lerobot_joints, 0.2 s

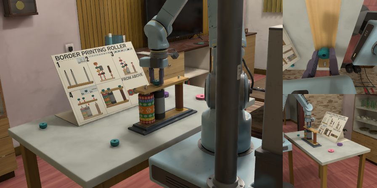R joints 58 16 55 133 -32 46 -105, 388 -59 174, 0 0 -100, -97 -26 0, 28. Torso joints 498. Base. Camera -436 779 489, 71 -64 -30, -68 -73 -5
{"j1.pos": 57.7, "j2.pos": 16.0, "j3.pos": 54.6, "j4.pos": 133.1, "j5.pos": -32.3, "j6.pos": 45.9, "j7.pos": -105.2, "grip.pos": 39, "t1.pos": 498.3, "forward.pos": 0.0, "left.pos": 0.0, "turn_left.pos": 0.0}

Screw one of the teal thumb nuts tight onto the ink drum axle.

{"j1.pos": 51.4, "j2.pos": 14.0, "j3.pos": 48.0, "j4.pos": 133.4, "j5.pos": -27.9, "j6.pos": 44.6, "j7.pos": -81.7, "grip.pos": 26, "t1.pos": 498.1, "forward.pos": 0.0, "left.pos": 0.1, "turn_left.pos": 0.0}
